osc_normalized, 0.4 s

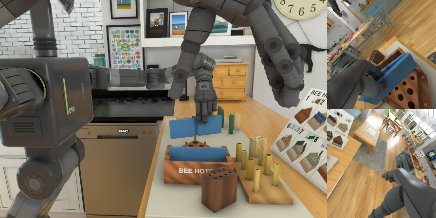R 457 -438 365, 0 0 -100, 97 -24 0, 96, tips 15 -12 123, 21 106 124, 4 106 125, -13 107 122, -28 104 102. L 483 87 179, 2 0 -100, 7 100 1, 3, tips 18 -41 124, 21 -61 126, 2 -57 125, -10 -40 66, -22 -39 60. Base. Camera 403 -692 404, -7 97 -23, 100 6 -2

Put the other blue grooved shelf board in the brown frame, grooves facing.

[-0.001, 0.000, 0.000, 0.000, 0.000, 0.000, -1.00, 0.000, 0.000, 0.000, 0.000, 0.000, 0.000, 0.000, 0.000, 0.000, 0.000, 0.000, 0.000, 0.000, 0.000, 0.000, 0.011, -0.125, 0.002, -0.007, 0.002, -0.098, 1.00, 0.000, 0.000, 0.000, 0.000, 0.000, 0.000, 0.000, 0.000, 0.000, 0.000, 0.000, 0.000, 0.000, 0.000, 0.000, 0.000, 0.000, 0.000]
